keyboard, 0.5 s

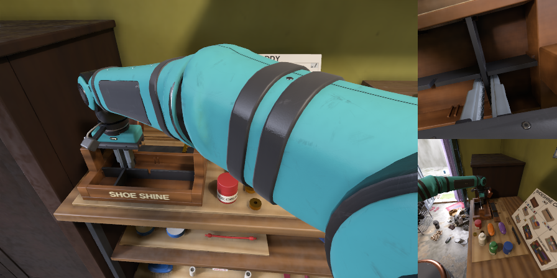R -232 391 459, 0 100 3, -100 0 8, 11. Camera 1245, -1 55 83, 100 1 0

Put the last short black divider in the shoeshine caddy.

> d1 r21 w1 e1 z3
